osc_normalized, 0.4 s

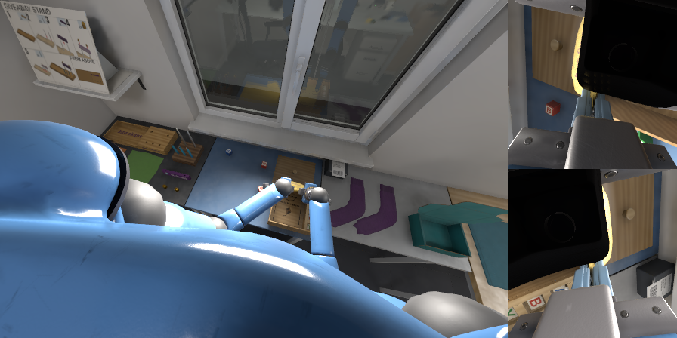R 489 -120 135, 42 13 -90, 90 7 43, 8. L 482 -23 136, 44 -9 -89, -90 -6 -44, 8. Base. Camera 91 21 986, 45 16 -88, 33 -94 0

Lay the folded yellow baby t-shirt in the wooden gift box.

[-0.094, -0.008, -0.154, 0.008, 0.018, 0.001, 0.85, -0.096, -0.009, -0.154, -0.003, 0.021, -0.007, 0.90, 0.000, 0.000, 0.000]
